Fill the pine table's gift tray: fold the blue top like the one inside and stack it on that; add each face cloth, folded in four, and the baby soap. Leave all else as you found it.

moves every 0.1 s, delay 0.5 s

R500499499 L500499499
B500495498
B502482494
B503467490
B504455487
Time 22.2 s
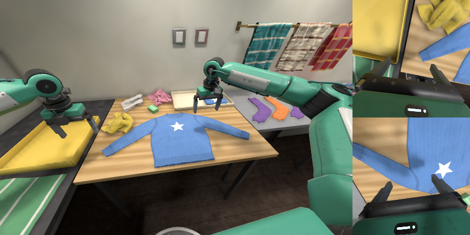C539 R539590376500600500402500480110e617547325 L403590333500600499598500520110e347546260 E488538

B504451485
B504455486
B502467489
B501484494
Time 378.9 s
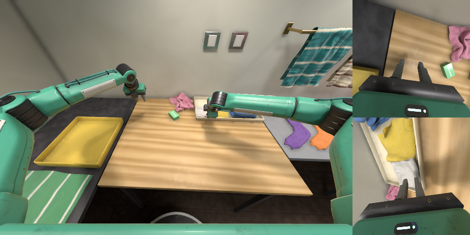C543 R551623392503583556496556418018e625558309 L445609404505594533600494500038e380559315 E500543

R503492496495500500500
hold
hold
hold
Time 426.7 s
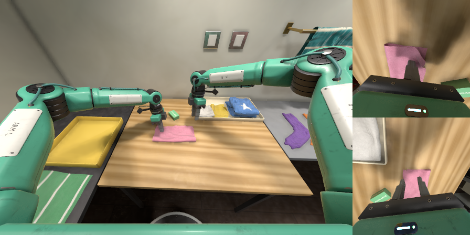C543 R527616371497598478527480406034e593531322 L479636363514597479516519597000e398554325 E500543

L492499507
L492499507
L492499508
L492499508
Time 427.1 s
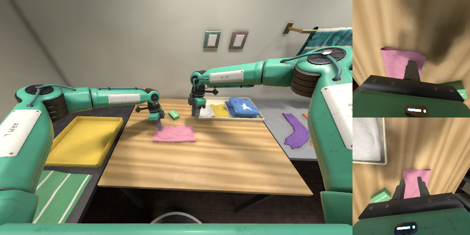C543 R527616371497598478527480406034e593531322 L476636366514597479516519597000e397555324 E500543

L492499508
L491498508
L490497507501500500510
L488494504503503500507
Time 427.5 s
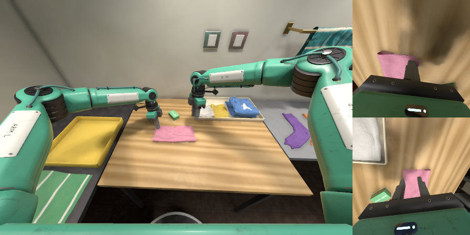C543 R527616371497598478527480406034e593531322 L472636370514597479516519597000e396556324 E500543

L486490502506507500503e492491496
L484485501507509501500
L482481500507510501508
L481478500506510501500
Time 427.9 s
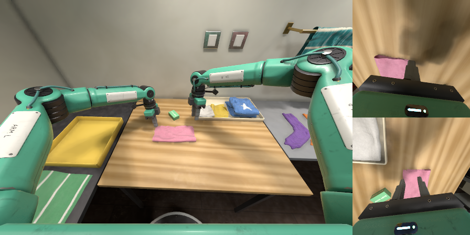C543 R527616371497598478527480406034e593531322 L468636374514597479516519597000e396556324 E500543

L480478500506509501512
L482478500507509500500
L484480500507509500504
L487483500506509501500
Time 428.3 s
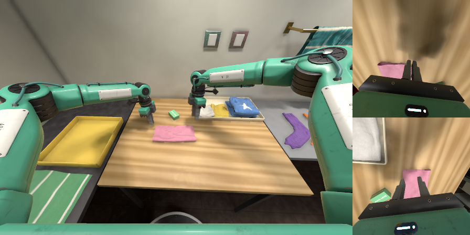C543 R527615371497598478527480406034e593530322 L462631375512598486526511596004e392552321 E500543

L491488499506508501500
L496494499504505501500
hold
L500499499
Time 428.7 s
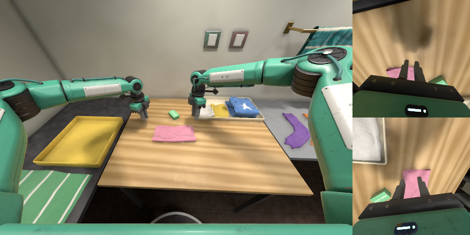C543 R527615371497598478527480406034e593530322 L454622376510599494540501592020e384547316 E500543

hold
R500499498501499500503 L500499498500501500507
R498500498503494499500 L499497496500506500500
R496501497505488498503 L496496493500510501508e498497498
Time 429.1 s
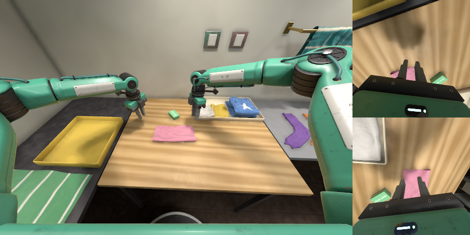C543 R527615371497598478527480406034e593530322 L450618376509600500548496588020e379545313 E500543

R494501496506486498500 L494494489500512501500
R493501495507486498500 L493493487501512501507
R492502495507486499500 L491493484501512501500
R490502494506485498503 L490492483501513501507
R489503494506485498500 L489490482500513501500
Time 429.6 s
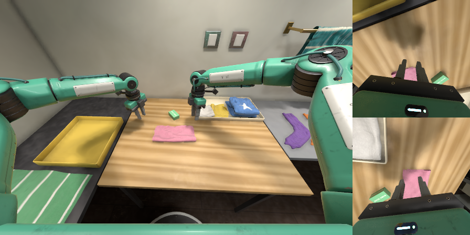C543 R527615371497598479528481406037e593530322 L450618376509600500550496586027e379545312 E500543

R488503493507486498500 L488490480500512501507
R488503493507486499500 L488490479501512501500
R487503493506486499504e488495501 L488489478501512501508e487495486
R487504492506486498500e487496502 L487489478500512501500
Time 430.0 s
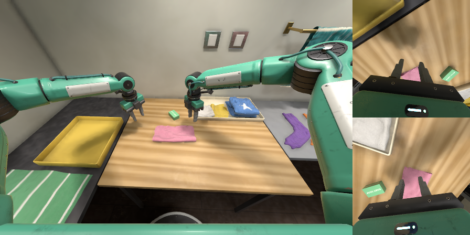C543 R523617370504599490549489414039e591528322 L447616370507600499566496575042e375544309 E500543

R486504492507486498500e488497502 L487489478500513502507
R486504493507485498500e488498502 L487490478500513502500
R486505493506485498503e488499502 L488490478500512501507
R487505493506486499500e489498501 L488490479500512501500
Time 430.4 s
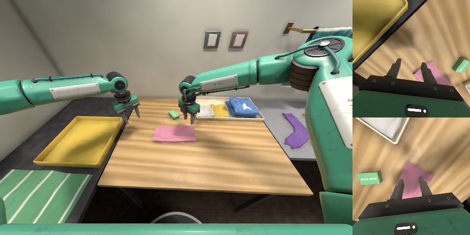C543 R518618367508600501567495426042e588526323 L441612362506600499580496560056e368543303 E500543

R487505493507486499500e489498501 L488490480501512501508
R489505493507486498500e489500502 L490490481501512501500
R489505493506486498504e489500502 L491491483500512501507
R489506494506486499500e489499501 L492493486500513502500
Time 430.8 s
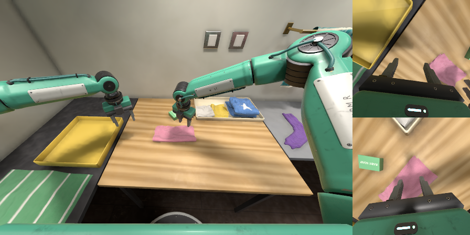C543 R511621365510599513582499442046e582523323 L435608353504600499590497544071e362541296 E500543

R490507495507486499500e490500501 L493494488500513501507
R492507496507485498500 L495494490500512501500
R493506496506485498503 L497495492501511501500
R495506497506486498500 L499497495501507501500
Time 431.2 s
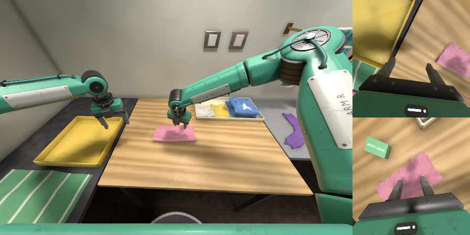C543 R506623362509597525592502461049e578522324 L430604344503600499596498527086e356541288 E500543

R497507497506487499500
R497509499504492499500
R498511501e500515506
R499512502e503520507
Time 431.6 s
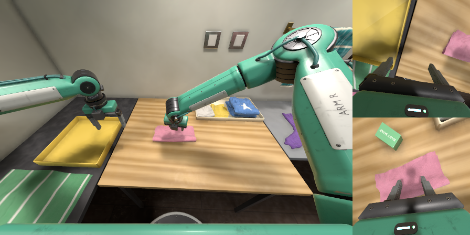C543 R501626360505593535599502483053e573521324 L427601339501600499600499508100e353541283 E500543

R500512501e504519506
R500510500
R501507500 L501499499
R501505499
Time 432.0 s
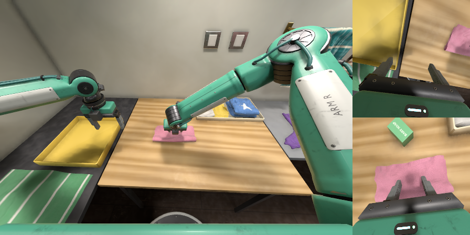C543 R499630360500590543600500501056e572522325 L426600338500600500600500501100e352541282 E500543

R501504499
hold
hold
R501503499500500500490
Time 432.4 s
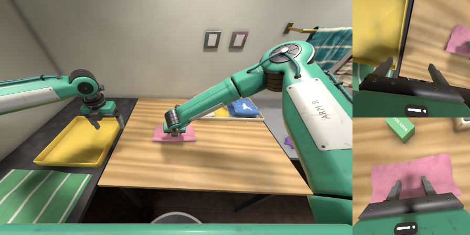C543 R498635360500590543600500501056e572529327 L426600338500600500600500501100e352541282 E500543

R501502499500500500490
hold
hold
R501502499499500500493
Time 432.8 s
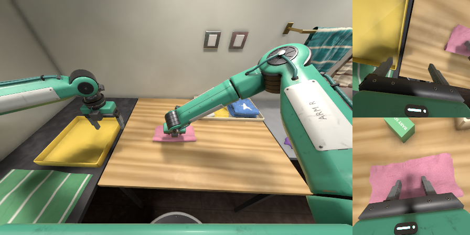C543 R498637361500590543600500501056e572530327 L426601338500600500600500501100e352541282 E500543

hold
hold
hold
R501502499500500500491
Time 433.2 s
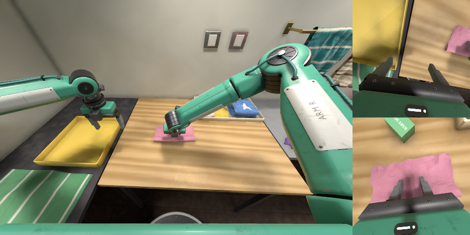C543 R498636361500590544600500501046e572530327 L426601339500600500600500501100e352541282 E500543

hold
hold
hold
R501502498500500500492
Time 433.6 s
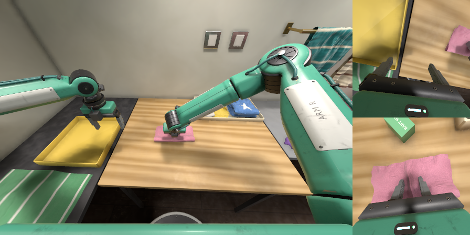C543 R498636361500590543600500501039e572530327 L426601339500600500600500501100e352541282 E500543

hold
hold
hold
R501502499500499500492
hold
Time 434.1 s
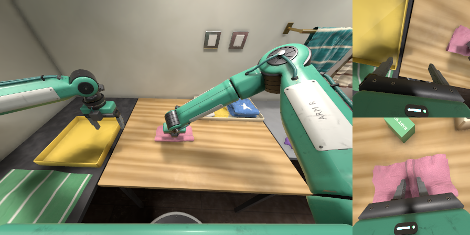C543 R498636361500590543600500501030e572530327 L426601339500600500600500501100e352541282 E500543

hold
hold
R502503499499500500492
R502503499499500500492
hold
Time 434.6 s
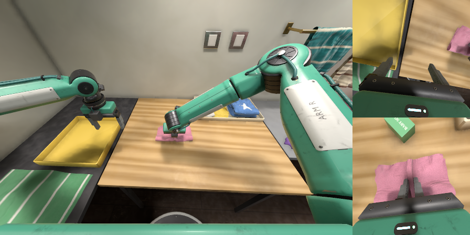C543 R498636361500590544600500501015e572530327 L426601338500600500600500501100e352541282 E500543

R501503499
hold
hold
hold
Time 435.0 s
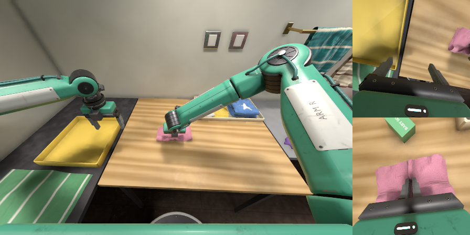C543 R498636361500590543600500501007e573530328 L426601339500600500600500501100e352541282 E500543

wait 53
L502499500
hold
hold
hold
hold
R501502499
R501501499
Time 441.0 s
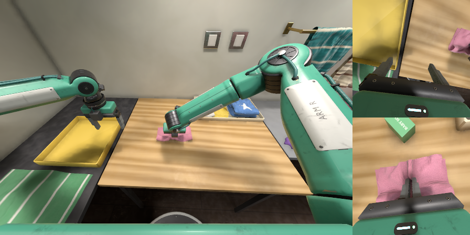C543 R498636361500590543600500501007e572530327 L426601339500600500600500501100e352541283 E500543

hold
R500500499
R500498499
R501497499
R501495499
R501492499500500501495
R501489499
R501487499
R501486499
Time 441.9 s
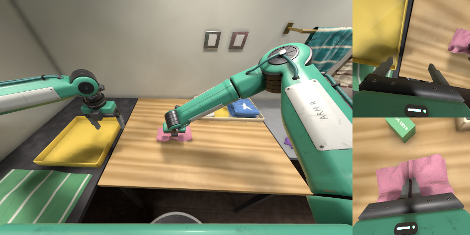C543 R498636361500590543600500501006e572530327 L426601339500600500600500501100e352541283 E500543

R501486499
R500485499e499490497
R500484500
R500484499
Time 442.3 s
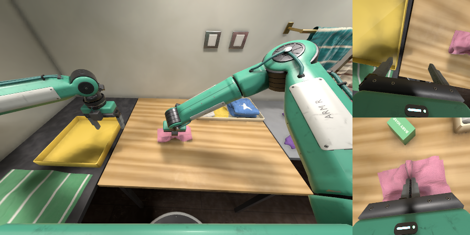C543 R498632360499590543600500501003e574528326 L426600339500600500600500501100e352541282 E500543

R501484499
R501483500
R501484499
R501485499
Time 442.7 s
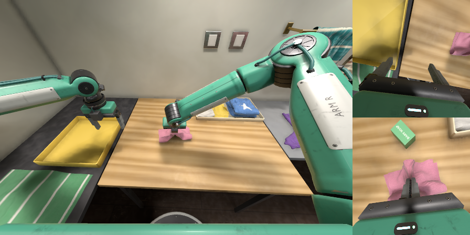C543 R498626361499590543600500501003e575525325 L426601339500600500600500501100e352541282 E500543

R502485500
R502484500
R502484499
R502483500e501490495
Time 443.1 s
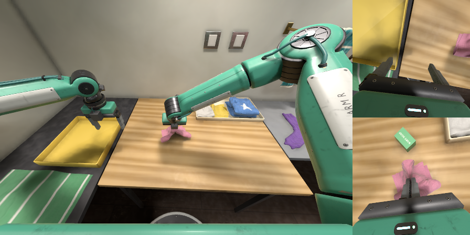C543 R498620361499590543600500502003e576521323 L426601339500600500600500501100e352541282 E500543

R502482500e501489494
R502482500e502494496
R502484500
R503487500
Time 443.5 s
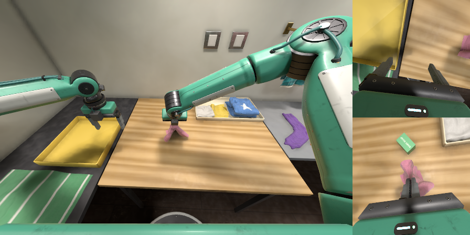C543 R498613361499590543600500501003e578517322 L426601339500600500600500501100e352541282 E500543

R502489499
R501492499
R501495499
hold
